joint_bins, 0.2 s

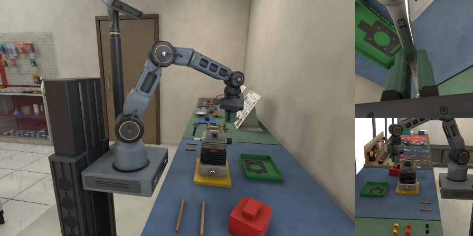R joints -25 19 93 0 68 151, 478 191 226, 0 -1 -100, -81 59 0, 13. Torso joints 520. Base. Camera 381 -715 456, -16 96 -25, 99 17 1

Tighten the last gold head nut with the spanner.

132 132 122 129 131 148 1 128 128 128 128
